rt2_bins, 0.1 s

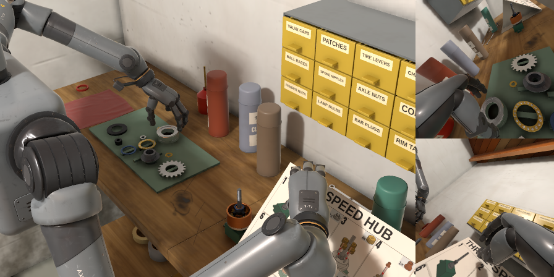R 472 -359 1131, 62 55 -56, 40 39 83, 12, tips 17 32 124, 25 61 124, 6 61 124, -14 61 121. L 550 263 959, 1 0 -100, -58 82 -1, 73, tips 17 -2 124, 28 -91 125, 6 -91 125, -13 -40 66. Base. Camera -139 -918 1780, 48 68 -54, 80 -60 -5

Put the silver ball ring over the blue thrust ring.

0 128 128 128 128 128 128 222 128 128 128 128 128 128 128 128 128 128 128 128 128 128 125 128 128 128 59 128 128 128 128 128 128 128 128 128 128 128 128 128 128 128
